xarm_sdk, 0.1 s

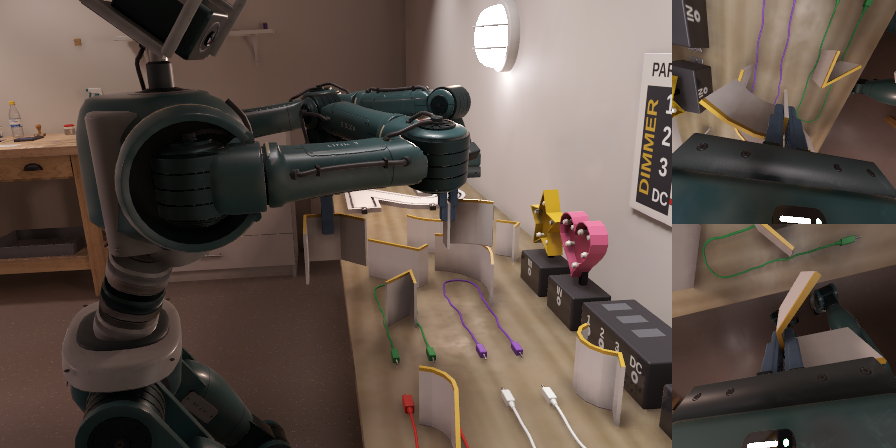R 290 43 191, 0 1 -100, -26 -97 -1, 5. L 523 21 191, -1 0 -100, -97 26 1, 5. Base. Camera 18 -927 494, 27 92 -28, 95 -30 -5
right.set_servo_cartesian([289.8, 42.7, 190.8, -179.4, 0.3, -14.9])
right.set_gripper_position(36)
left.set_servo_cartesian([523.1, 21.2, 190.6, 179.6, -0.1, -105.2])
left.set_gripper_position(37)
base.move(0.0, 0.0, 0.0)

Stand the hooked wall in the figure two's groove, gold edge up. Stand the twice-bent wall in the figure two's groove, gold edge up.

right.set_servo_cartesian([289.9, 42.4, 190.9, -179.4, 0.4, -14.8])
right.set_gripper_position(49)
left.set_gripper_position(51)
base.move(0.5, 2.6, 0.0)
